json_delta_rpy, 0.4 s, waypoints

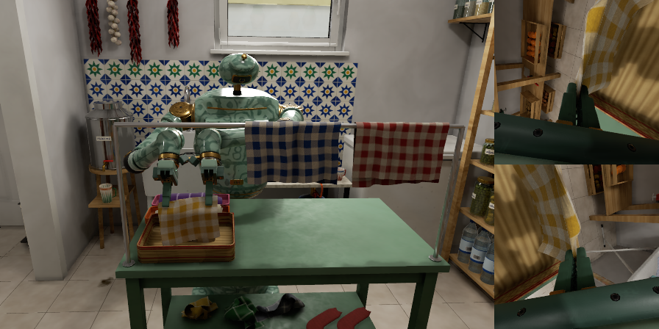R 632 -223 165, 62 0 -78, 78 1 62, 4. L 632 -93 169, 63 0 -78, -78 0 -63, 4. Base. Camera 1602 -26 596, -95 5 -30, 4 100 2

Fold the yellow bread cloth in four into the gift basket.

{"right": {"position": {"x": -2.4, "y": -3.5, "z": -27.9}, "rotation": {"roll": 0.1, "pitch": -8.6, "yaw": -0.5}}, "left": {"position": {"x": -1.3, "y": 3.4, "z": -28.0}, "rotation": {"roll": 0.6, "pitch": -8.8, "yaw": 0.5}, "grip": 0.04}, "base": {"forward": -0.1, "left": -0.1, "turn_left": 0.0}}
